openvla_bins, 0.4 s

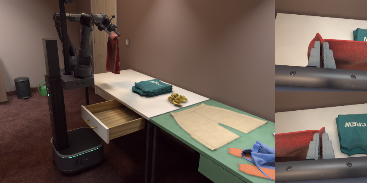R -186 -556 2043, 62 47 63, 57 29 -77, 4. L -299 -612 2196, 62 47 63, 57 29 -77, 4. Base. Camera 1491, 2 -94 -33

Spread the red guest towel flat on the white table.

106 153 121 121 125 138 7 108 153 121 121 126 138 4 128 128 128
